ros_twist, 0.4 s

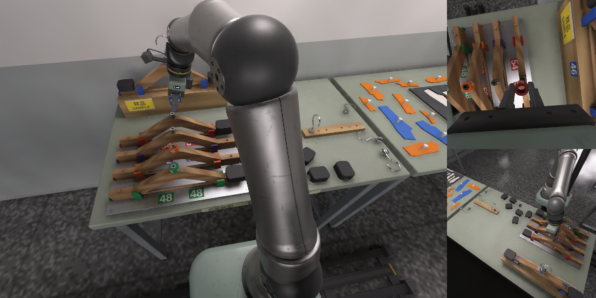R 559 215 192, 1 28 -96, 100 -5 0, 27. Base. Camera 7 138 627, 61 -10 -79, -16 -99 0

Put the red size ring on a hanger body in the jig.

twist: {linear: {x: 0.008, y: 0.016, z: 0.004}, angular: {x: 0.02, y: -0.01, z: -0.02}}
gripper: {position: 0.000}
cmd_vel: {linear: {x: 0.000, y: 0.000}, angular: {z: 0.000}}
